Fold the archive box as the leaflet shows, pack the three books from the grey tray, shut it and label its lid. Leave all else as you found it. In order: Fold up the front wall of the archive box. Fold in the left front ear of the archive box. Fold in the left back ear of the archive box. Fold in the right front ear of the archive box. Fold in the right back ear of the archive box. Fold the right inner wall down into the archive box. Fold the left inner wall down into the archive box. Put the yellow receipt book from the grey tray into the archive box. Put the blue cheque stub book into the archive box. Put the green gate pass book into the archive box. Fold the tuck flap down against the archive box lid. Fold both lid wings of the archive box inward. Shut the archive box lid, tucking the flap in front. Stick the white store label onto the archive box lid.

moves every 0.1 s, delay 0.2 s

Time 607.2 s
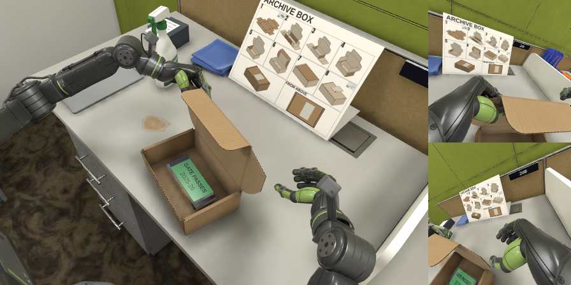C549 R542645351443552564578509562041t515519624i521574625m504575625r487575621l473577609e516651245 L498646413552556436426493434005t515466625i521448626m504445625r487444621l472444610e385651416

R480500505496507499500t501507499i500497500m500498500 L493500510500504501500i500495499m500496500r500496501l501497499
R484504516t500501500i500499500m500499500r500497500l500497500 L489502517500507502500t500498500m500497500r500497501
R486506521t500508499i500496500m500497500 L488502519500508502500
R486506521t500499500i500499500m500499500r500497500l500497500 L488501519500509502500r500498500l500499500
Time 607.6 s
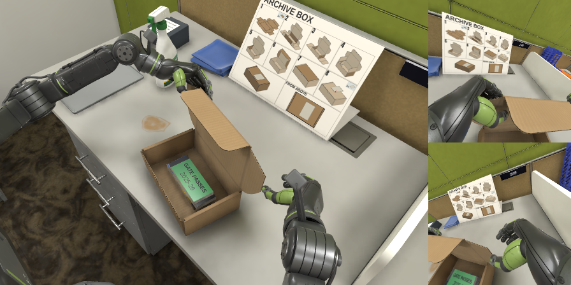C549 R535644350453558566586511551035t515523624i521573625m504574625r487574621l473575609e515647238 L496647415549557434423492437024t515474625i521435625m504435625r487434622l472432609e385651416

R486505520t500508498i500495499m500498499e503501513 L488500518501509502500
R488504517t500499500i500499500m500499500 L489500515500507502500
R492502510t500507499i500496500m500498500 L493500508500504501500
Rt501512497i500493498m500496499
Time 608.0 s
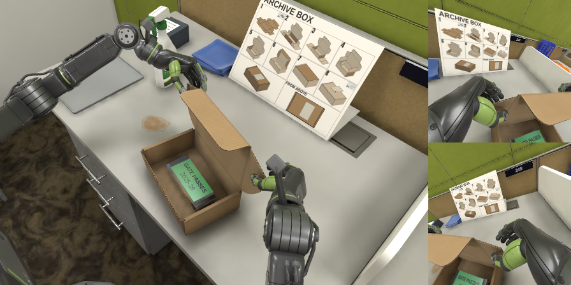C549 R529647359453558566585511551028t515527623i521569625m504572625r487570621l473572609e516648244 L490648424538558428416490447025t515473624i521433625m504433625r487432622l473431609e387649416

R499499499t500497501i500501500m500501500
Rm500500501
Rt499490502m500500501
Rt500496501
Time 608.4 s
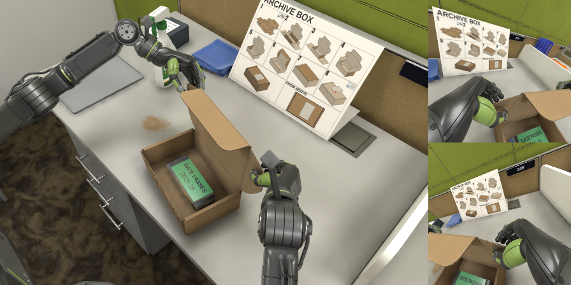C549 R528648360453558566585511551023t516531623i521567624m504570625r487570621l473572609e517649246 L489648425536558427415489449025t515473624i521433625m504433625r487432622l473430609e388648416

hold
hold
R497499498t500506500i500493500m500495500r500495500l500495500 L498499499t500496500i500504500m500505500r500506500l500505500
R495499497i500496500 L497499499
R496499498t500506500i500496500m500495500r500495500l500495500 L497499499t500496500i500504500m500505500r500506500l500505500
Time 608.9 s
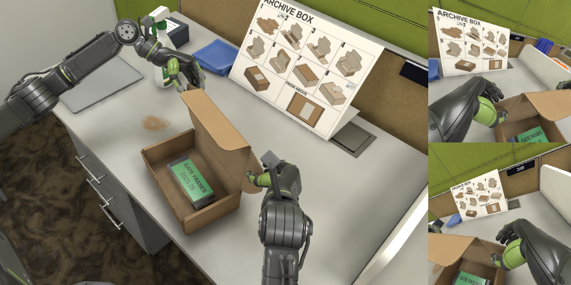C549 R528648360453558566585511551030t515524625i521569625m504569625r487570621l473572609e517649246 L489648425536559427415489449025t515473624i521433625m504433625r487432622l473431609e388648416

Rt500505500i500496500m500495500r500495500l500495500 Lt500496500i500505500m500505500r500506500l500505500
Rt500504500m500495500r500495500l500495500 Lm500505500r500506500l500505500
Rt500505500i500495500m500495500r500495500l500495500 Lt500496500i500505500m500505500r500506500l500505500
Rt500505500i500495500m500495500r500495500l500495500 Lt500496500i500505500m500505500r500506500l500505500
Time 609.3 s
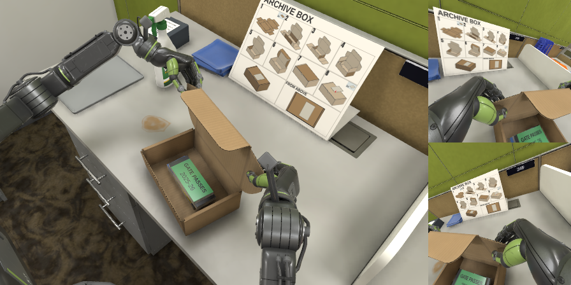C549 R527648360453558566585511551016t515532625i521563625m504562625r487563622l473564609e516649245 L489648425536559427415489449013t515468624i521439625m504440625r487441622l473438609e387648416

Rt500505500i500495500m500495500r500495500l500495500 Lt500496500i500505500m500505500r500506500l500505500
Rt500505500i500495500m500495500r500495500l500495500 Lt500496500i500505500m500505500l500505500
Rt500505500i500495500m500495500r500495500l500495500 Lt500496500i500505500m500504500r501502499
Rt500500499i500495500m500495500r500495500l500496500 Lt500498499i500501499m501500499r501502499l500504500
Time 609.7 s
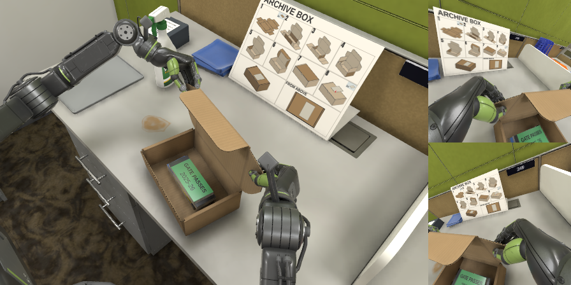C549 R527648360453558566585511551004t515537625i521557625m504556626r487556622l473558609e516649245 L489648425536559427415489449003t515464624i521445626m504446625r487447622l472444609e387648416

Rt500505498i500499499m500499499r500499500l500495500 Lt500493497i500502498m501501498r501502499
Rt501511496i500498498m500499498r500499499 Lt501488495i499504497m501502498r500502499
Rt501516495i499497498m500499498r500498499 Lt501488496i499505498m500503499l500501500
Rt501515495i499495498m500497498r500498499
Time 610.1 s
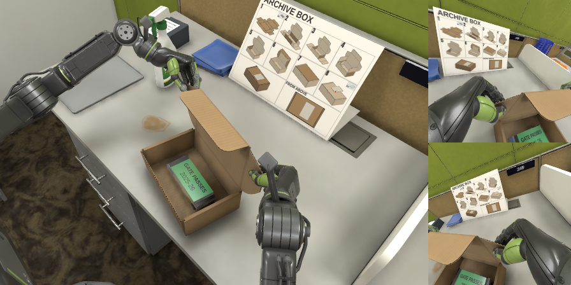C549 R527648360453558566585511551000t515538625i521553625m504553626r487553622l472552610e516649245 L489648425536559427415489449000t515462624i521447625m504447625r488448622l472449609e387648416

R500499500m500496498 Lt501490497
R504499503500498500500t501512496i500493498r501497499 L497499499500498500500i500506498
R508499506500495500500 L496499498500495500500m500503499l500501500
R510499507500494500500 L496499497500494500500
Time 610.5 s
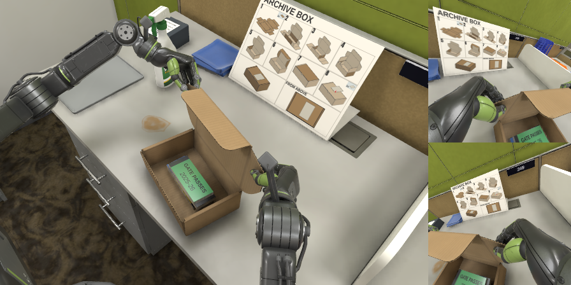C549 R527648360452558566585511552000t515540624i521554625m504554625r487553622l473551609e516649245 L489648425536559428415489449000t515461624i520447625m504447625r487448622l472449609e387648416

R511498507500494500500 L496498496500494500500
R511498507500494500500 L496498496500493500500
R510498508500494499500 L496499497500493500500
R510499508500494499500 L495499497500494500500
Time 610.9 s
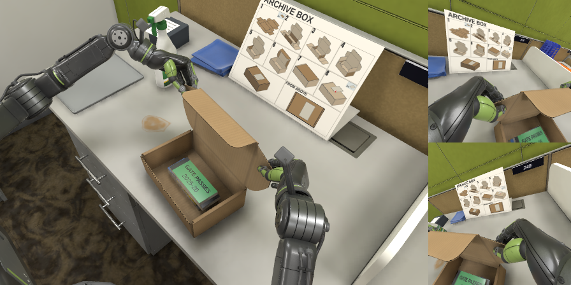C549 R532648363446558561580511559000t515540624i521553625m504554625r487553622l473551609e517649251 L488648424543559431420489441000t515461624i521447625m504448625r487449622l472450609e383650417

R509499507500494500500 L495498497500495500500
R505499504 L497498498500497500500
hold
L499499499
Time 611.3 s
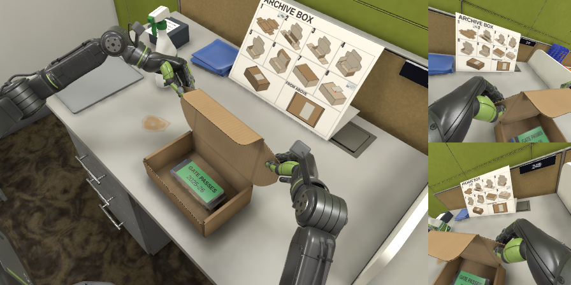C549 R536648366441558556574511566000t515540624i521553625m504554625r487553622l473551609e518649258 L486648423549559435425489434000t515461624i521447625m504448625r487449622l472450609e378651418

hold
hold
R498498498500505500500 L498498498500494500500e493496502
R496498496499511500500 L496498496500489501500t502489496m500504498
R494498495498513500500 L494497495501487502500
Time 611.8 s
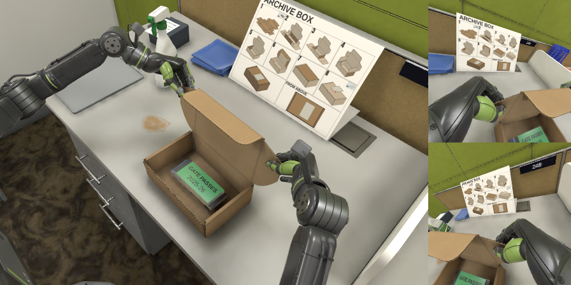C549 R536648367442558557575511565000t515540624i521553625m504554625r487553622l473551609e518649259 L486648423550559436426489433000t515461624i521447625m504448625r487449622l472450609e377651418

R495498496498513500500 L495497496501487502500
R496498497498513500500 L496498497500487502500
R495498497498513500500 L496498496500487502500
R494498497498514499500i499496498m501497499r501495498 L495497495501487502500
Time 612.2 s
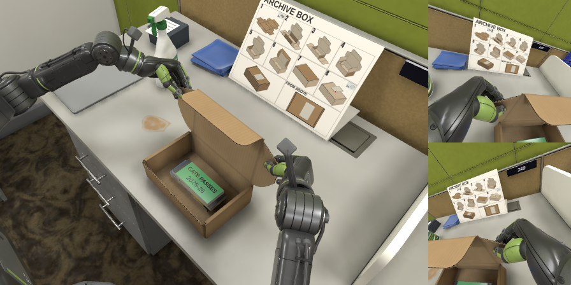C549 R535648365454560565586512549000t515540624i521553625m504554625r487554622l473551609e518648253 L485648421559560447441488420000t515462624i521448625m503448625r487447622l472450609e372649419

R492498496498515498500 L495497493502486501500i500504499r501504498
R491498496498515499500e501494500 L496498492502485501500
R491498497499514499500 L496498491501485501500
R490498499499513498500 L497497490501486500500
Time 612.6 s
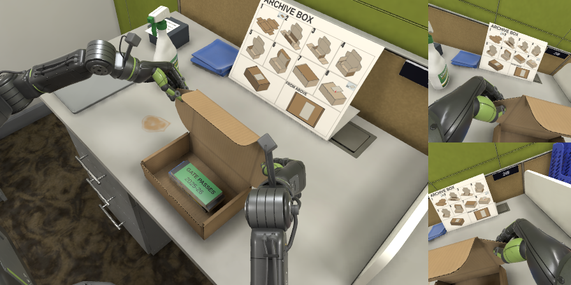C549 R533648364470563572595512529000t515540624i520553625m504554626r488555623l473551609e518647252 L483648420568563462459489409000t515462624i521448625m503447625r487446622l472450609e370648419

R489498500499513498500 L497498490502487500500
R488498500500513499500 L498498490502488500500
R489499500500511499500 L499498490501489500500
R492499501500506500500 L500498492500493500500
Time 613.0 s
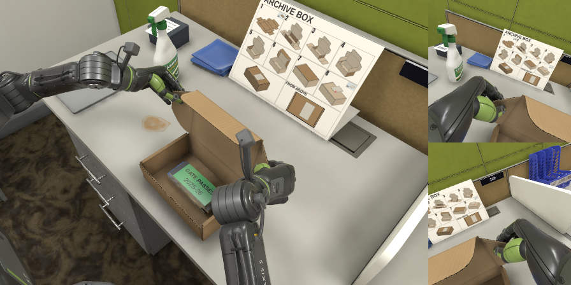C549 R530647363487564576599509509000t515540624i520554625m505554626r488555622l473551609e518645253 L482648417574564479479491403000t515461624i521448625m503447625r487446622l472450609e373647419

R496499501500502500500
hold
hold
R494499501498503502500 L500499494499497503500e507495500
